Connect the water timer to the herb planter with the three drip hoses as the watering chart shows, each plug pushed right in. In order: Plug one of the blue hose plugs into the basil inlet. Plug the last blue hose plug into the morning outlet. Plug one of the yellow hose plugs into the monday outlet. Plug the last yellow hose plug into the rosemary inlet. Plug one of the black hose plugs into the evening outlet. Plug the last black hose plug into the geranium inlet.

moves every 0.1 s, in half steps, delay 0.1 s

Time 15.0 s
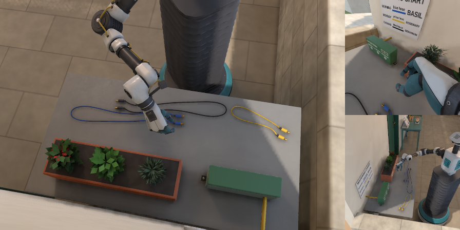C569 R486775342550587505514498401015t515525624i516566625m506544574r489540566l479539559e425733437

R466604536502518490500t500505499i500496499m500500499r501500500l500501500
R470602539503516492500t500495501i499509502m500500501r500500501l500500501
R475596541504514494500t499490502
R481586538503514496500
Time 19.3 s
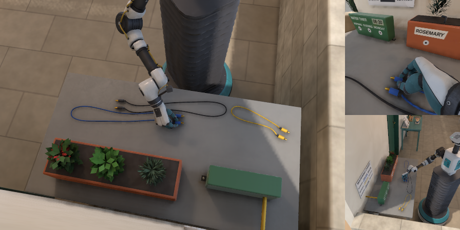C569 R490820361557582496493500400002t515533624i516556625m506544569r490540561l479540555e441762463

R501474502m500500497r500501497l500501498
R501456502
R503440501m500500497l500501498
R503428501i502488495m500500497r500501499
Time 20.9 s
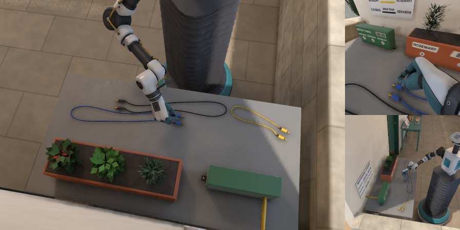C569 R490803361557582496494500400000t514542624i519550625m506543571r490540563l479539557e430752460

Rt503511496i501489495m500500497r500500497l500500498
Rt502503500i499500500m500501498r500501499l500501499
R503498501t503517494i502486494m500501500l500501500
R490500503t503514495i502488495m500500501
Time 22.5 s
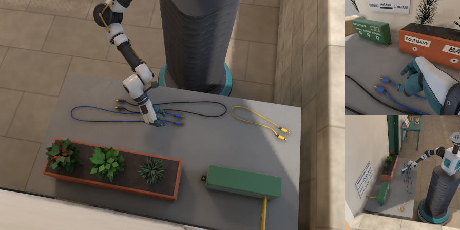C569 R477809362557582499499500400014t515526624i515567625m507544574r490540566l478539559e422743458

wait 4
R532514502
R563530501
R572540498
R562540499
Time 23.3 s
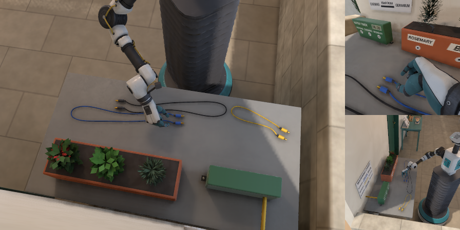C569 R482813362558582499499500400014t515526624i515567625m507544574r490540566l478539559e428751460

R538534501
R518524500
R504512500
hold
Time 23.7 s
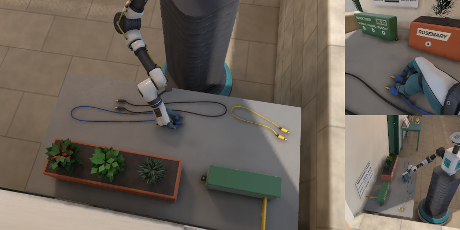C569 R491820362557582500499500400014t515526624i515567625m507544574r490540566l478539559e440761461

hold
hold
hold
hold
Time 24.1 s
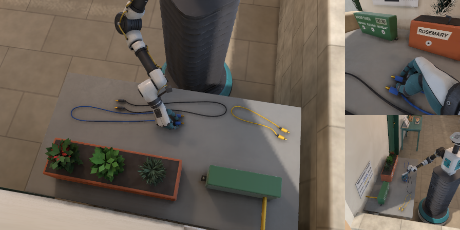C569 R491821361557582499499500400014t515526624i515567625m507544574r490540566l478539559e440761461

R500498500
hold
hold
hold
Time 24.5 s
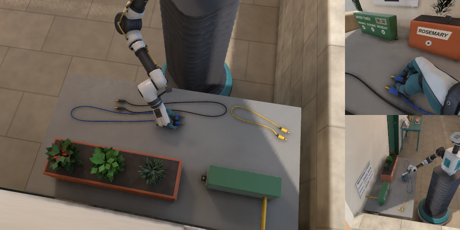C569 R490821361557582499499500400015t515526624i515567625m507544574r490540566l478539559e440761461

hold
R501500502t500500501
R501502502
R501504502
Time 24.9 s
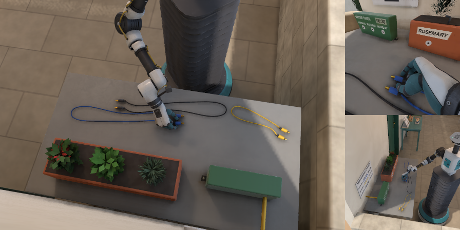C569 R490821361557582499499500400015t515526624i515567625m507544574r490540566l478539559e440761461

Rt499499500
R503504501500502500500
hold
Rt498499500
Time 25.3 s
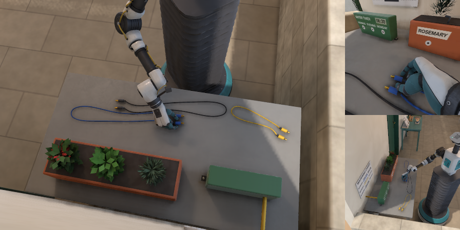C569 R490821361557582499499500400014t516526625i515567625m507544574r490540566l478539559e440761461

Ri500501500
hold
hold
Rt497499500i500501501
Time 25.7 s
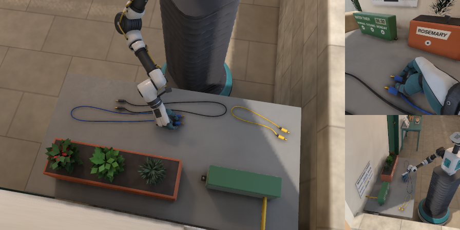C569 R490821361558582499498500400014t516526624i515567625m507544574r490540566l478539559e440761461

hold
hold
Rt497499500i499502500
hold
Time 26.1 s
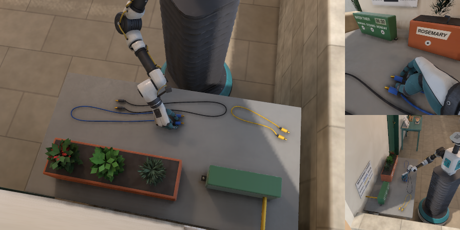C569 R490821361558582499498500400015t516526624i516567626m507544574r490540566l478539559e440761461

Rt496499500
hold
hold
R503504501
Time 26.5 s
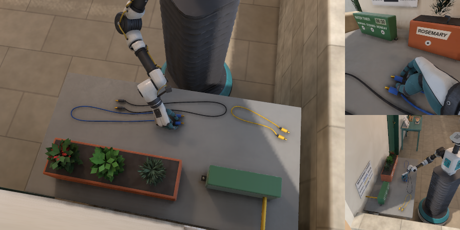C569 R490821361558582499498500400015t515526624i515568625m507544574r490540566l478539559e440761461

hold
Rt496498500
hold
hold
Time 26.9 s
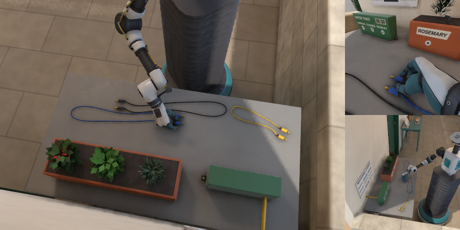C569 R490821361558582499498500400015t515526624i515568625m507544574r490540566l478539559e440761461

hold
hold
R501500502
R501496502t498504500i500495500
Rt499504500
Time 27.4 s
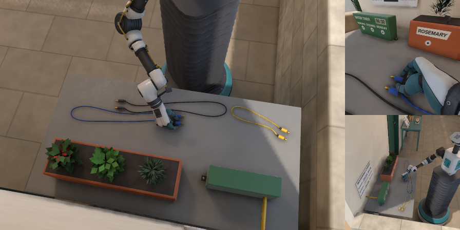C569 R490821361558582499498500400016t515526624i515569626m507544574r490540566l478539559e440761461

Rt501505500i501494500
Rt501505500i501494500
Rt501504500i501494500
Rt500504500i500494500
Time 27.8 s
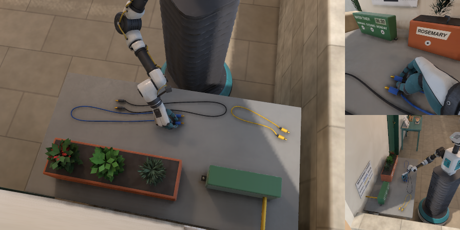C569 R490821361557582499498500400006t515531624i516561626m507544574r490540566l478539559e440761461

Rt500505500i500497500
Rt500506498i501493497
Rt501513495i502486494m500500497r500500497l501501498
Rt502518493i504481492
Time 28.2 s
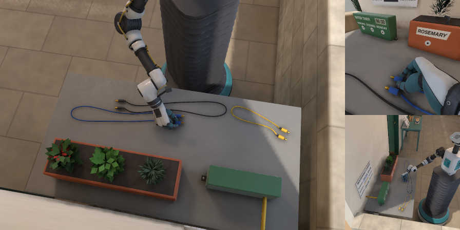C569 R490820361557582499498500400003t515533625i516558626m507544574r490540566l478539559e440761461

Ri503483493m500500497r500500497l501500497
R503496501t502518494m500500497r500500497l501500498
R503492501m500500497l500500498
R503488501m500500497r500500497l500500498
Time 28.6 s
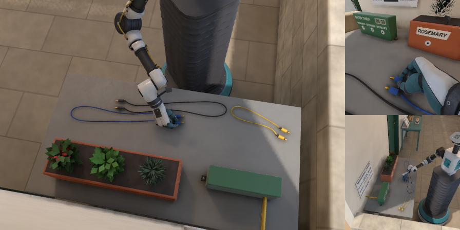C569 R490820361558582499498500400002t514534624i516557625m507544570r490540562l479540556e440761461

R503480501
R503466501t503518494m500500497r500501497l500501498
R501448502
R503432501m500500497r500501498l500501498
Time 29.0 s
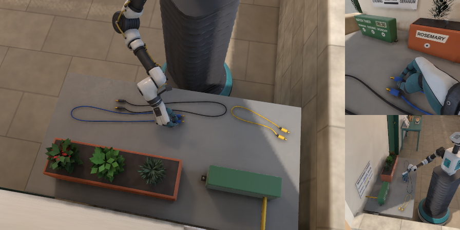C569 R490816361557582499498500400002t514534624i516557625m507544566r490540559l478540554e438760461

R503426501
R503440501
R503468501m500501498r500501499l500501499
hold
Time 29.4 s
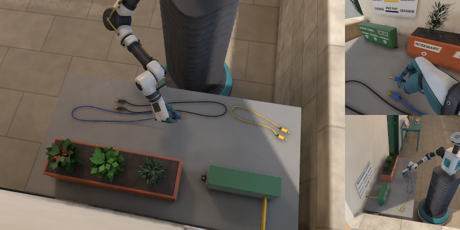C569 R490804362557582499498500400002t515534624i516557625m507544564r490541557l478541552e430752460

hold
Rr500501499
R498496501500502500500
R485494496500516500500
R472492493500530500500
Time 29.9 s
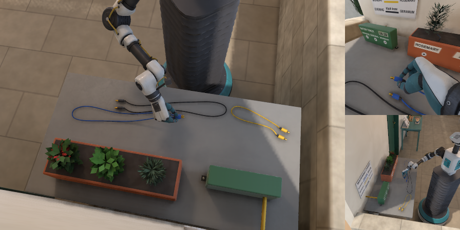C569 R490803361558582499497500400002t515534624i516557625m507545563r490542556l478542551e429751459

R460492490500538500500
R451494490500540500500
R446496490500542500500
R447498492500542500500
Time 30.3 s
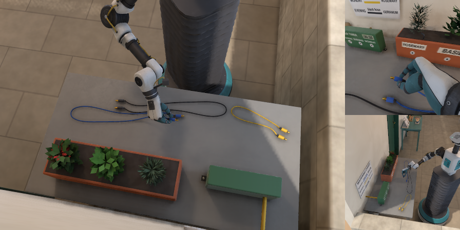C569 R482802359556582485474500403002t515534624i516557625m507545563r490542556l478542551e427750462

R449500491500542500500
R449502491500540500500
R449502491500540500500
R448502489501542502500
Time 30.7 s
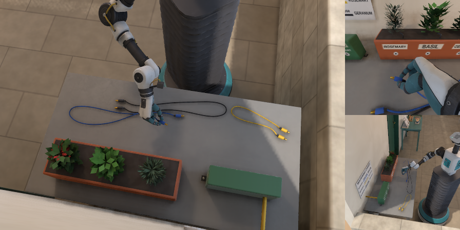C569 R471802357549582470448501415002t515534624i516557625m507545563r490542556l478542551e426749464

R448502489501542502500
R450502488498542501500
R450504488500540500500
R451506486500540500500
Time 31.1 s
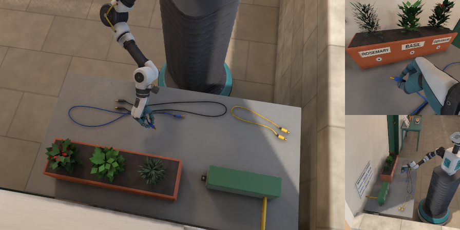C569 R460803354539582458426500433002t515534624i516557625m507545563r490542556l478542551e427751464

R450506484501540502500t504518494
R450506484501542502500
R454506482500542500500
R455506480500542500500
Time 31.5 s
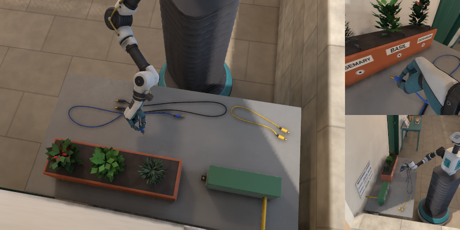C569 R448805351525582449410501456002t516534624i516557625m507545563r490542556l478542551e432754461

R456506477501542502500
R456506472501540502500
R458508469500540500500
R461508465500542500500
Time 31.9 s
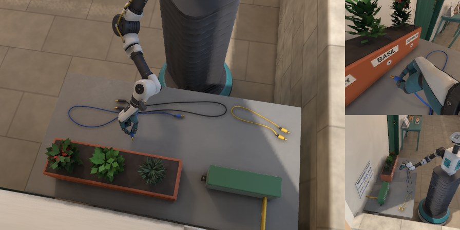C569 R438807346510582444401501484002t516534624i516557625m507545563r490542556l478542551e440759455

R469506464501542502500
R477504462501540502500
R489502468501534502500
R495502476498528501500
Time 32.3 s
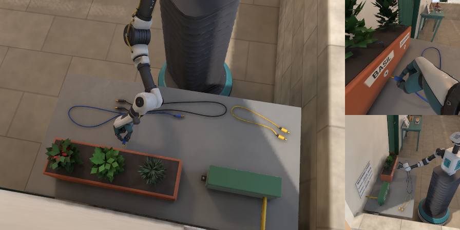C569 R431809338494582444401501512002t516534624i516557625m507545563r490542556l478542551e453761442

R498498487498518501500t501518494
hold
hold
hold
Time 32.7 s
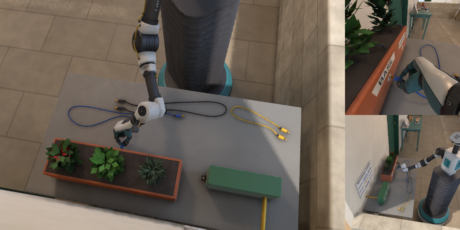C569 R430810335486582445403501525002t516534624i516557625m507545563r490542556l478542551e460760435

hold
hold
R501498502504490500500
R501498502506484499500
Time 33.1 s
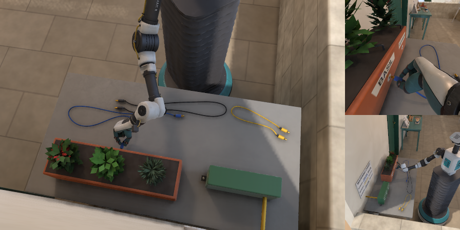C569 R430810335486582445403501525002t516534624i516557625m507545563r490542556l478542551e460760435

R499498503504488500500
R501496502
R501496502500498500500
hold
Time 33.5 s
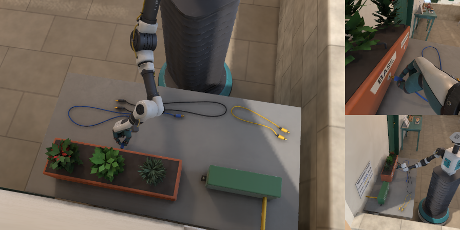C569 R429810335490584446402500518002t516534624i516557625m507545563r490542556l478542551e458760436

hold
R502496499
R499498498
R501498497
R501496497
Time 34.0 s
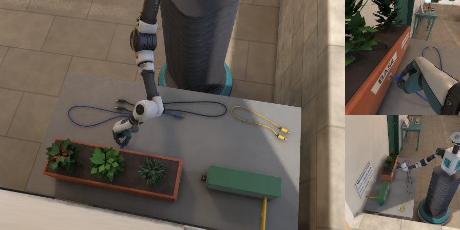C569 R429810334490584446402500518002t516534624i516557625m507545563r490542556l478542551e458760436

R501494497
R501496497
R501496497
R500496496
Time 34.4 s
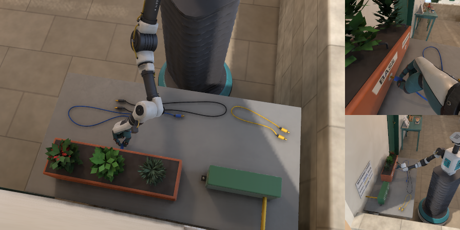C569 R429810334490584446402500518002t515534624i516557625m507545563r490542556l478542551e459760435

R499496494
R501496493
R501496493
hold
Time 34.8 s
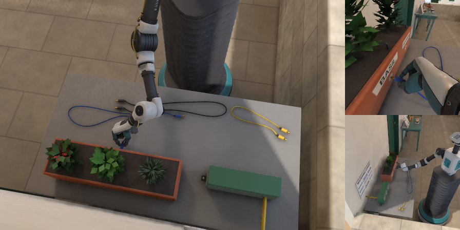C569 R429810333490584447402500518002t514534624i516557625m507545563r490542556l478542551e459759434

hold
hold
R504496500
R505496506
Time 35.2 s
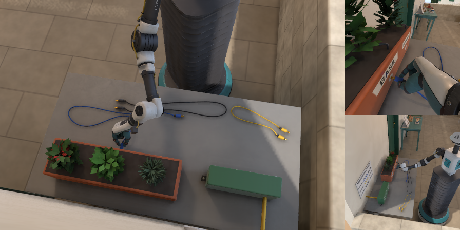C569 R429810333490584447402500518002t513534624i516557625m507545563r490542556l478542551e459759434

R505498511
R504498513
R503496512
hold
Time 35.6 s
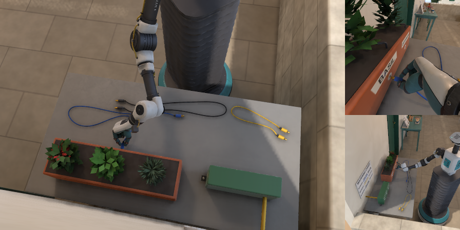C569 R430810335491584446402500518002t514534624i516557625m507545563r490542556l478542551e458760436

R501496502
R501496497
R501496497
hold
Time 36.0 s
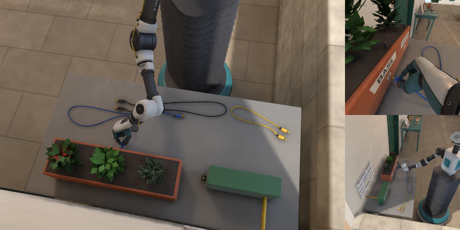C569 R429810335491584446402500518002t514534624i516557625m507545563r490542556l478542551e458760436

hold
hold
Rt504518493i503484494
hold
hold
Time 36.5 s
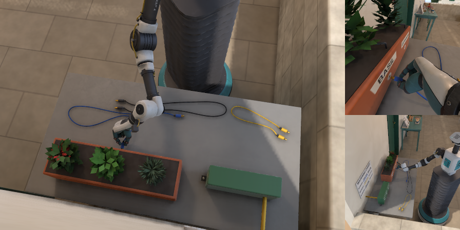C569 R429810335491584446402500518002t515535624i516557625m507545563r490542556l478542551e458760436

hold
R499494503
R499492503
R499492503
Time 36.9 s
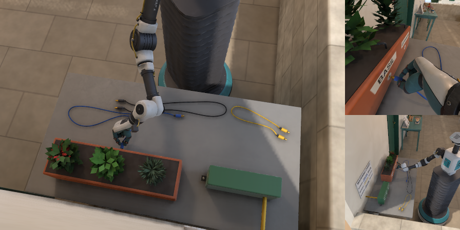C569 R429810335491584446402500518001t516535624i517558626m507545563r490542556l478542551e458760436

hold
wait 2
R502494499
hold
R501494497
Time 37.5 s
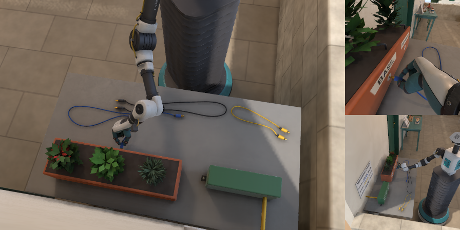C569 R429809335491584446402500518001t516535623i517558626m507545563r490542556l478542551e458760436

R501496497
R501496497
R501496497
R501496497
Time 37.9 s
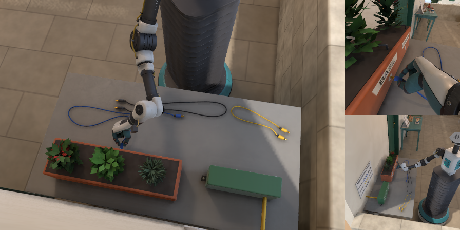C569 R429809334490584446402500518001t516535623i517558626m507545563r490542556l478542551e458760435

R501496497t503516495i503482493
R501496497
R500496496
hold
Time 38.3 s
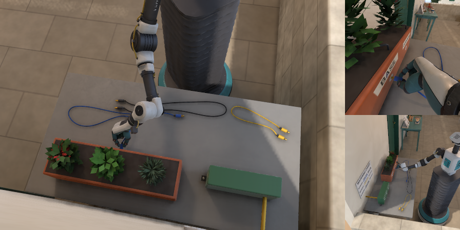C569 R429809333490584446402500518001t516535624i519558626m507545562r490542556l478542551e459759435

hold
hold
R505496493
R508494489t504516494
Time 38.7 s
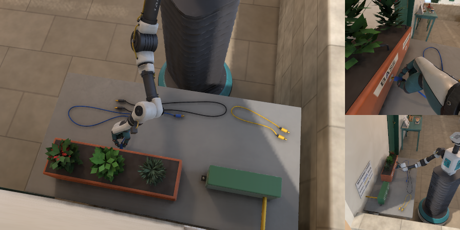C569 R429809333490584447402500518001t515535624i520558626m507545562r490542556l478542551e459759434

R507494488
R506496488t504512496i500485494
R504498494t501504499i499495499
R504496503t499499500i500501500
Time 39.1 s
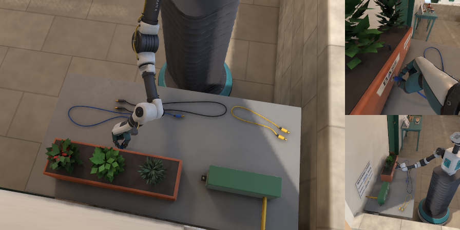C569 R429809332490584447402500518001t516535624i519558626m507545562r490542556l478542551e461759433

R506500517500502500500t500497500i501503500
R507504532500504500500t500495500i501505500
R506504531
Rt500498500i499503500m500499502r500499501l500499501
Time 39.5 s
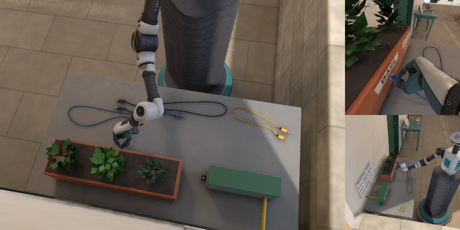C569 R430810334490584447402500519006t515532624i520561626m507545562r490542556l478542551e459760435

Ri498501499m500499506r500497503l500500503
Rt500505500i497494499m499499511r500498510l501497508
Ri497495500l501498507
hold
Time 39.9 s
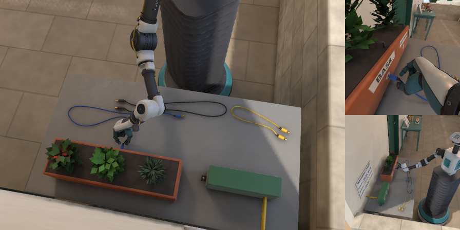C569 R430810336489584447402500520007t515531624i518562625m506543569r490540560l478540555e458760437

Rt499500500i499499500
Rt500505499i501494498r500500499
Rt500502500i500499500r499500500
Rt501505498i501494498r500500499
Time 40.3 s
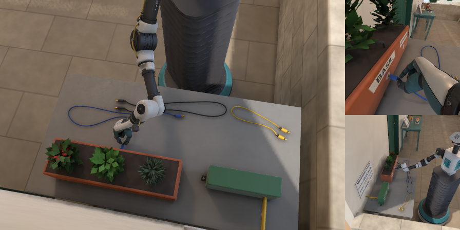C569 R430810336489584447402500519000t515535624i516556625m506544574r490540566l479539559e458760437

Rt501511496i502488496m500500497r500500497l500500497
Rt502516494i503483493l501500497
R501496497t502516494m500500497r500500497
R500496491m500500497r500500497l501501498
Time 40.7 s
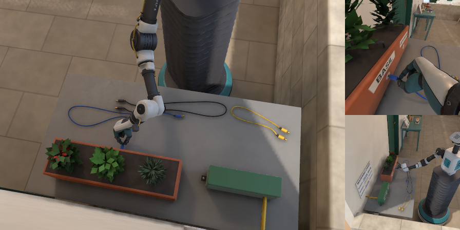C569 R430810336489584447402500520000t515537623i517554625m506544571r490540563l479539557e458760437

R501494488m500500497l501500498
R501492484t502515495m500500497r500500497l500500498
R502492481m500500497l500500498
R502494481t502516495m500500497r500501497l500500498
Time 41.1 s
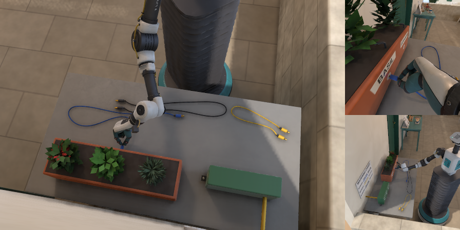C569 R430810335489584447402500520000t515537623i516554625m506544568r490540560l479540554e460760435

R504494480i503484493m500500497l500501498
R502494481t502516494m500500497
Rr500501499l500501499
R503492488i503484494m500501498l500501499
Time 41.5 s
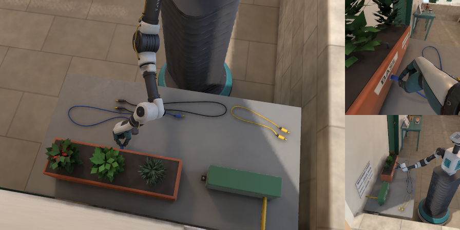C569 R430810333489584447402500520000t511538623i516554624m506544564r490541557l479541552e461759433

R502496495t505509497i502490496m500501500r499502499
R501498502t504504499i500495499m500500502r499501501l500500501
R503500507t504504499m500499503r500500502l501499502
R503500510m500499504r500499503l501499503
